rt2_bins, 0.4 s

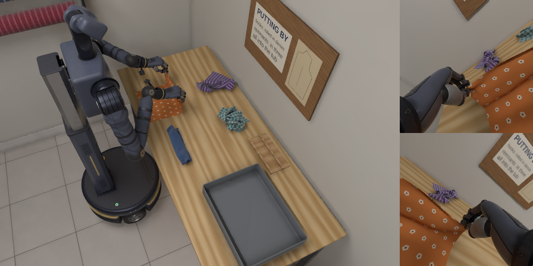R 453 -51 110, 43 0 -90, 90 1 43, 0, tips 14 53 119, 22 54 125, 4 58 126, -12 50 121, -28 52 109. L 453 188 109, 43 -2 -90, -90 4 -43, 0, tips 15 -50 120, 23 -59 125, 5 -52 124, -12 -51 121, -27 -53 110. Base. Camera 7 -1225 1414, 27 55 -79, 90 -43 1

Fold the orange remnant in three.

0 154 128 159 129 159 129 255 128 128 128 128 128 128 128 128 128 128 128 128 128 128 128 155 128 159 129 158 128 255 128 128 128 128 128 128 128 128 128 128 128 128 128 128 128 128 128 128
